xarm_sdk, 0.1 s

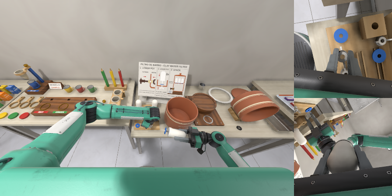R 356 -172 202, 18 98 -10, -91 20 37, 49. L 497 30 57, 15 37 -92, 93 -36 1, 19. Base. Head 0 48. Camera 133 -3 769, 67 0 -75, 0 -100 0
right.set_servo_cartesian([355.9, -171.8, 202.3, 105.1, 67.4, -176.3])
right.set_gripper_position(382)
left.set_servo_cartesian([497.2, 30.3, 56.7, 179.4, -23.3, 69.3])
left.set_gripper_position(149)
base.move(0.0, 0.0, 0.0)
head.move(0.0, 48.0)

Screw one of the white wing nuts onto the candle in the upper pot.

right.set_servo_cartesian([355.7, -171.4, 202.6, 105.1, 67.4, -176.3])
right.set_gripper_position(305)
left.set_servo_cartesian([500.9, 57.1, 100.5, 180.1, -13.5, 69.6])
left.set_gripper_position(0)
